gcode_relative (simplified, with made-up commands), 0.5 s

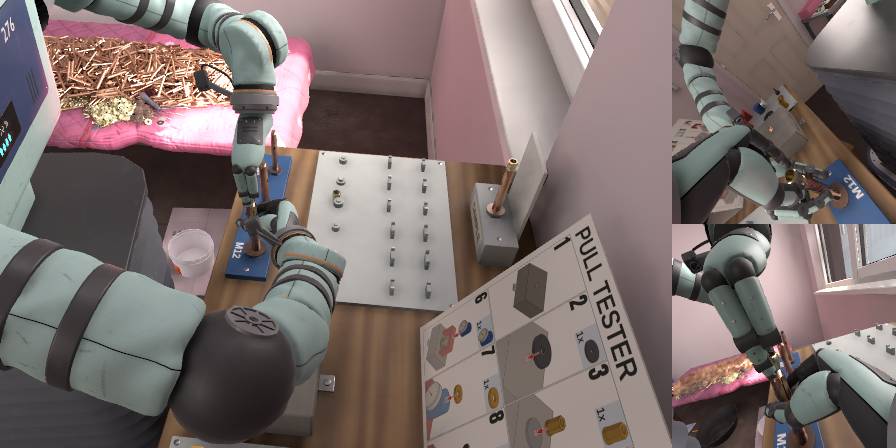R 322 63 80, -76 46 -46, 52 85 0, 3, tips 13 28 105, 13 51 105, 5 37 62. L 329 59 137, 0 0 -100, 4 100 0, 13, tips 13 -22 105, 13 -58 106, 5 -36 62. Base. Camera 387 -512 668, 9 68 -72, 100 -8 4

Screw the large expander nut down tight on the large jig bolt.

T1 G91 G1 X0.0 Y0.0 Z0.0 A0.0 B0.0 C0.0 S4.0
T2 G91 G1 X0.2 Y-0.5 Z0.0 A-0.1 B0.1 C-8.0 S0.0
T2 M100 (thumb) -0.5 -8.9 -1.7
T2 M100 (index) 1.1 13.1 -1.7
